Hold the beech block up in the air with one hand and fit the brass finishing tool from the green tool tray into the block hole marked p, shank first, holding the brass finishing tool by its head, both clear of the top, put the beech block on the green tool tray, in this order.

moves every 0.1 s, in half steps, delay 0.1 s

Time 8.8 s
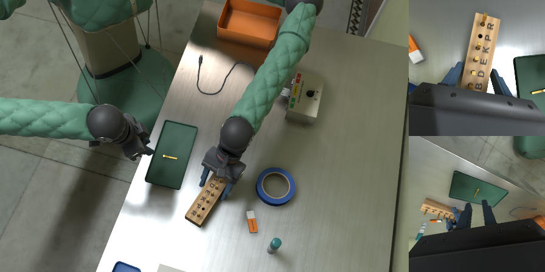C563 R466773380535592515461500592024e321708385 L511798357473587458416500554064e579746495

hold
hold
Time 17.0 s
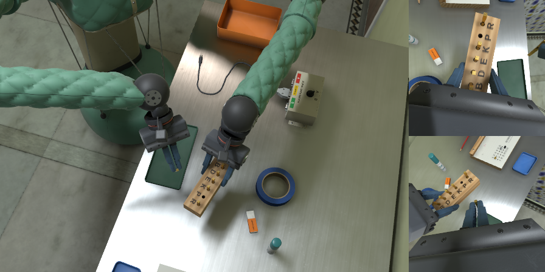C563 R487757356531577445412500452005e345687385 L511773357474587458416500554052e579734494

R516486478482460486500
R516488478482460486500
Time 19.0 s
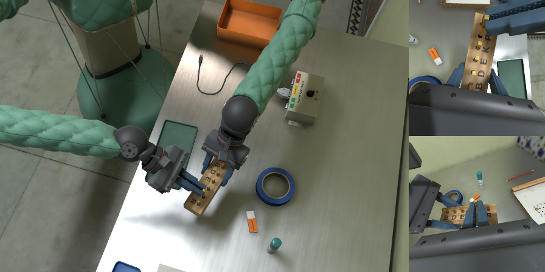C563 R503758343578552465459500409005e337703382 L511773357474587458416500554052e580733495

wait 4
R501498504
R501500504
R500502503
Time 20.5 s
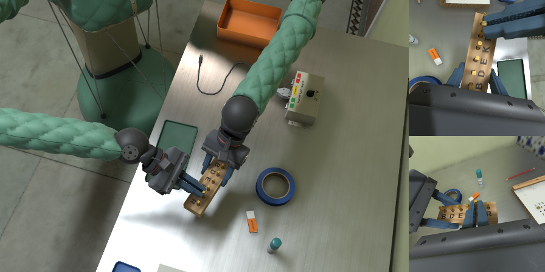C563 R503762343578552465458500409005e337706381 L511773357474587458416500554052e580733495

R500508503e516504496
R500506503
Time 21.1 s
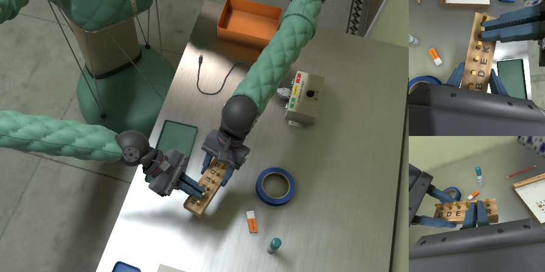C563 R503765343578552465459500409005e338707381 L511773357474587458416500554052e580733495

R500502503
hold
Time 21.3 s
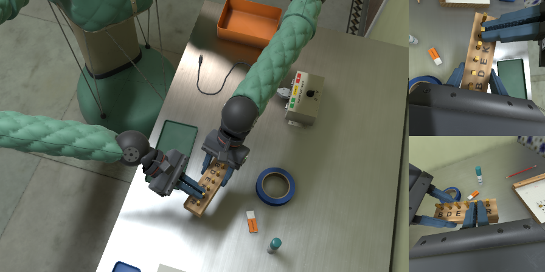C563 R503765343578551465459500409005e338707381 L511773357474587458416500554052e579733494

R501502502498500501500
R502500503
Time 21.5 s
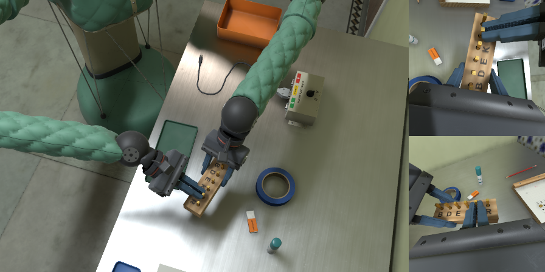C563 R503765343578551465459500409005e338707381 L511773357474587458416500554052e579733494

R501496504500500500500 L501496504
hold
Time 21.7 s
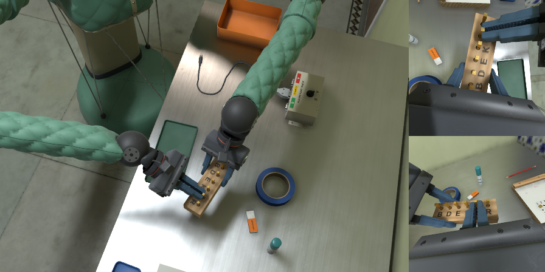C563 R503765343578551464459500409005e338707381 L511773357474587458416500554052e579733494

hold
L500494503500500500500
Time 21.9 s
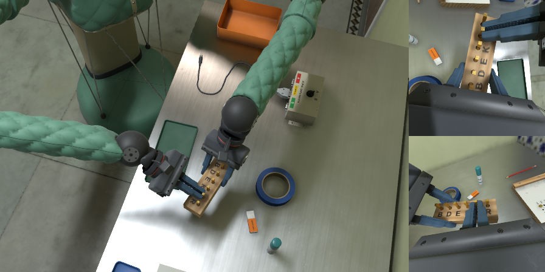C563 R503765343578551465459500409005e338707381 L511773357474587458416500554052e580734495

hold
hold
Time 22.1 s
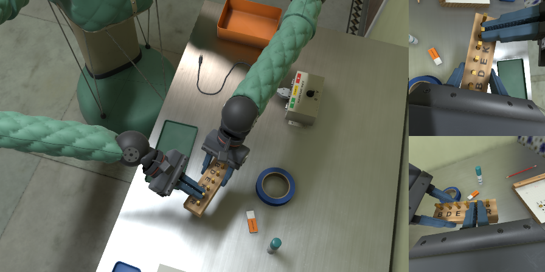C563 R503765343578551465459500409005e338707381 L511773357474587458416500554052e579733494

R501496504500500500510
R502496503498500501506
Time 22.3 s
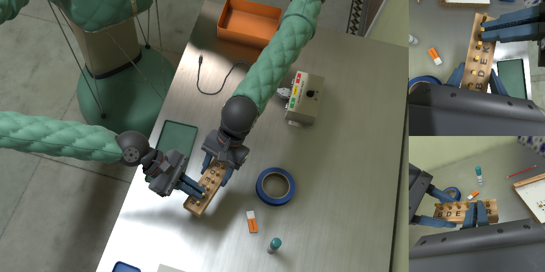C563 R503765343578551465459500409013e338707381 L511773357474587458416500554052e579733494

hold
hold
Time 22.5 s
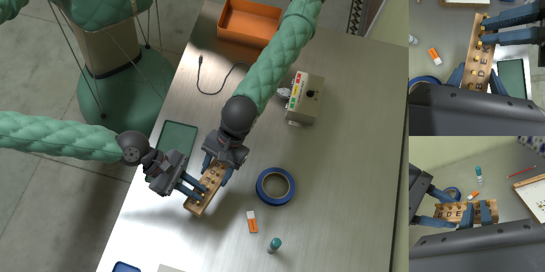C563 R503765343578551464459499409011e338707381 L511773357474587458416500554052e579733494

hold
hold
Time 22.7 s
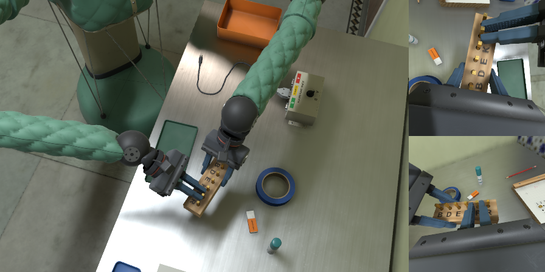C563 R503765343578552464459499409011e338707381 L511773357474587458416500554052e579733494

R498496504
R493492507
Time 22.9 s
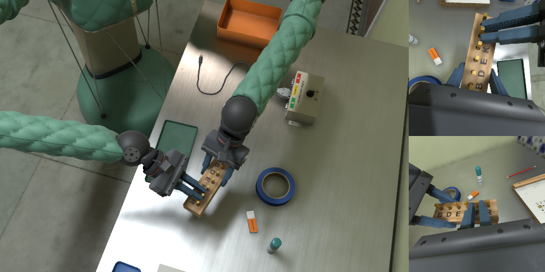C563 R503765343578551464459499409011e338707381 L511773357474587458416500554052e579733494

R484484512
R470476517
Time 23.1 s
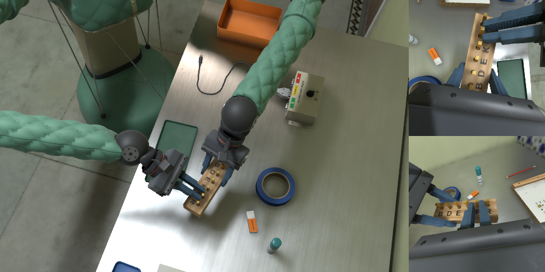C563 R502764344578551464459499409011e336707381 L511773357474587458416500554052e579733494

R458468523
R442462529
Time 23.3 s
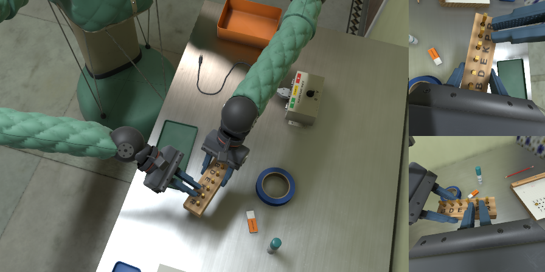C563 R497761345578551464458500409011e331706383 L511773357474587458416500554052e579733494

R434460535 L499496506
R433462533e445486522 L492498513500498500500
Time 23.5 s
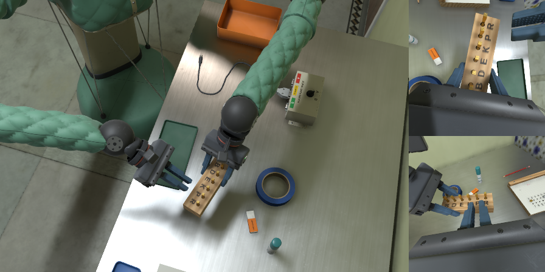C563 R490757349578551464458499409011e324705385 L510773357474587458416500554052e580733495

R441466530e449486522 L483498524500494500500
R448472527e457492519 L474500539498492501500
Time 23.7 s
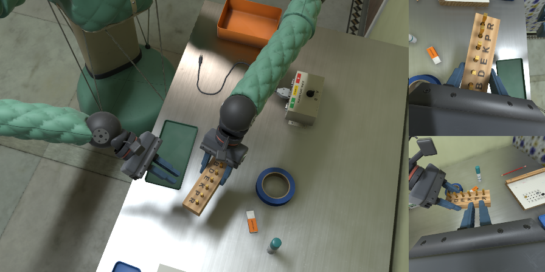C563 R484754351578551464459499409011e317703388 L509773359475587458415500552052e580733495

R456476524 L464502553498490501500
R470482519 L452506567498486501500
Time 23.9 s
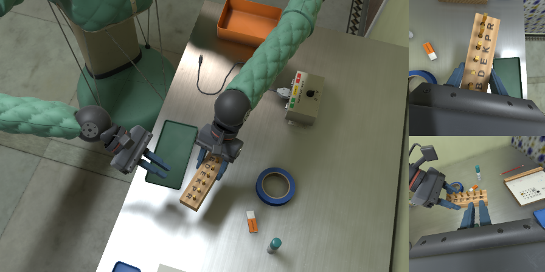C563 R479752354578551464458499409011e312703390 L505774364476587457413500549052e582733498

R478486514 L444510577500484500500e511502515
R489492508 L441516582500484500500e508500514
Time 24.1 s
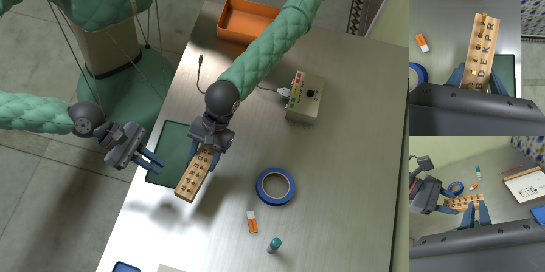C563 R476750355578551464459499409011e309702391 L500775372479587455410501543052e583733500

L438522582500482500500e507504510
L443534578501482502500e504518505
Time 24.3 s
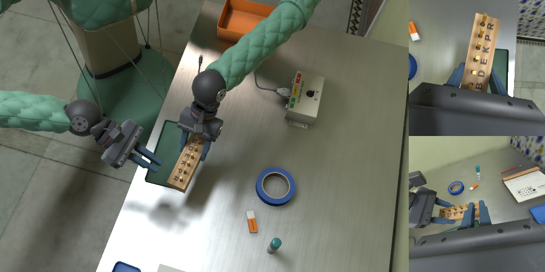C563 R476751355578552464459500409011e309703392 L493779380482587454407501537052e584732502

L449530569500484503500e501512502
L458544558500486500500e499526496
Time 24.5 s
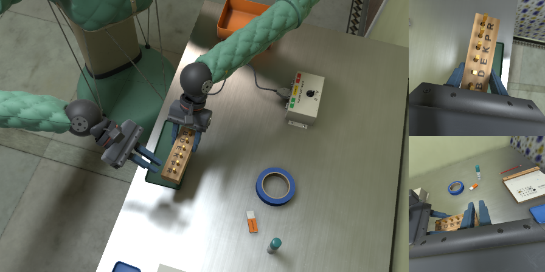C563 R476750355578552464459500409011e309703392 L488782387485587453405500532052e585733503

R500496503 L465544545500488500500e493528490
L476542532500492500500
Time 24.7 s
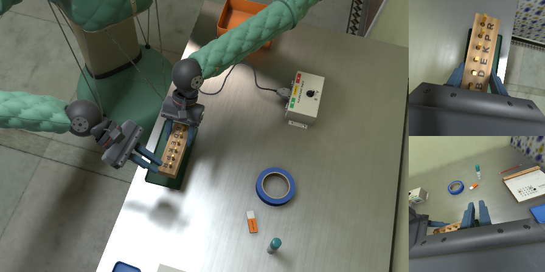C563 R476750355578551464459499409011e309703392 L484787392487587452404501527052e585735502

L487538519
L495530511
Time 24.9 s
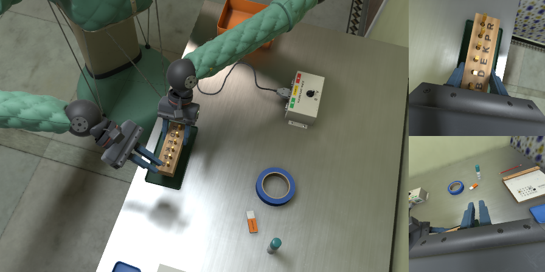C563 R476750355578551464459500409011e309703392 L482791394488587452403501526052e585738502

L499520506
L501508504
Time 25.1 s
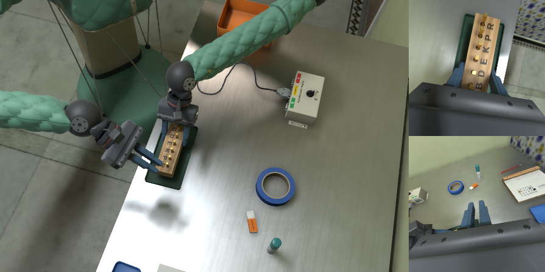C563 R476750355578552464459500409011e309703392 L482794394488587452403501526052e584739502

hold
R501496504
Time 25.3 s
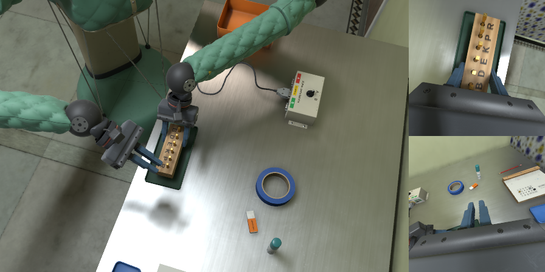C563 R476750355578552464459500409011e309703392 L482795394488587452403501526052e585740502

hold
L501496502498498501500
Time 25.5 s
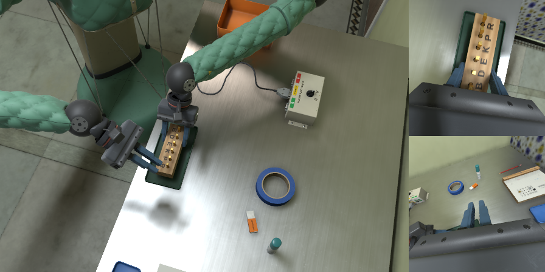C563 R476750355578551464459499409011e309703392 L482795394488587452403501526052e585740502

L501500502
L500504503
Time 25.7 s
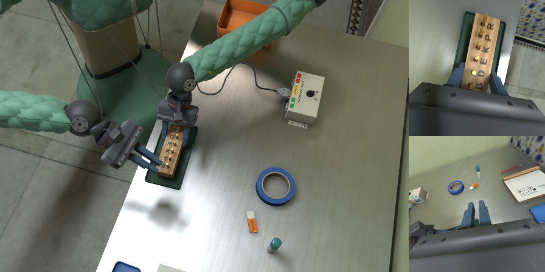C563 R476750355578552464459499409011e309703392 L482795394488587452403500525052e585740502

L500506503
L500506503
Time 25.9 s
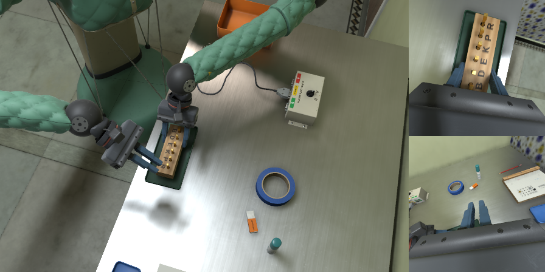C563 R476750355578552464459499409011e309703392 L482796394488587452403500525052e584741502

L501504504
L501502504
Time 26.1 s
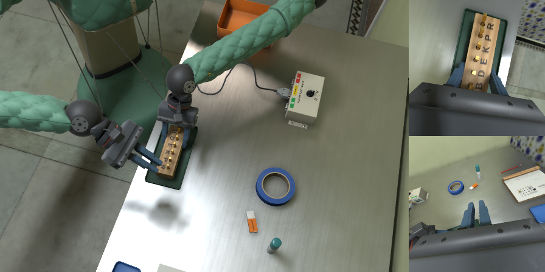C563 R476750355578552464459500409011e309703392 L482797394488587452403500525052e585742502

L501502504
L500496503500500500500
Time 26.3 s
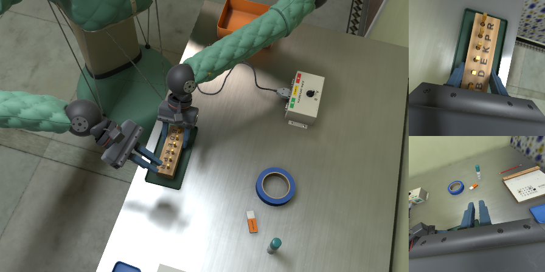C563 R476750355578551464459499409011e309703392 L482797394488586451403500525052e585742503

L500494503
hold
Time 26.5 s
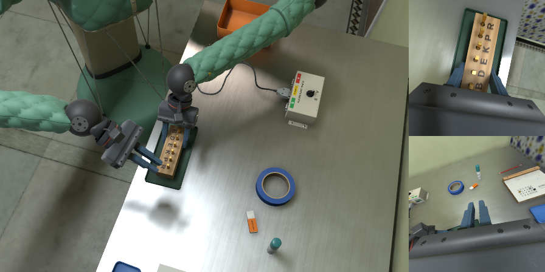C563 R476750355578552464459500409011e309703392 L482797394488586451403500525052e585742502

hold
hold
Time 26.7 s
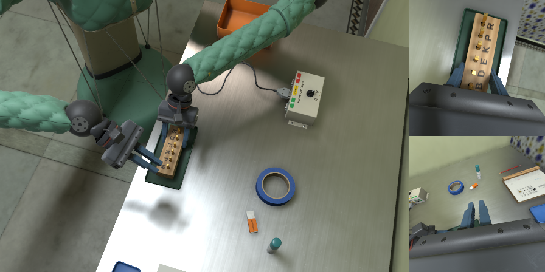C563 R476750355578552464459500409011e309703392 L482797394488587451403500525052e585742502

hold
L501496502502500499514
